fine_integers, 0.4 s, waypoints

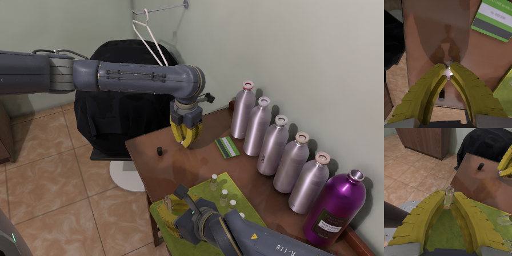R 391 4 48, 0 84 -55, 100 0 0, 13. L 610 154 20, 0 0 -100, -2 -100 0, 6. Camera 127 -319 756, 52 48 -71, 69 -72 2
39140,417,4756,-16177,-16234,-8787,1296,61021,15368,1965,31406,-354,3,620

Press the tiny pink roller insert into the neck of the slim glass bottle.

39173,425,4646,-16323,-16195,-8720,327,56722,12625,9965,31400,-368,-16,555
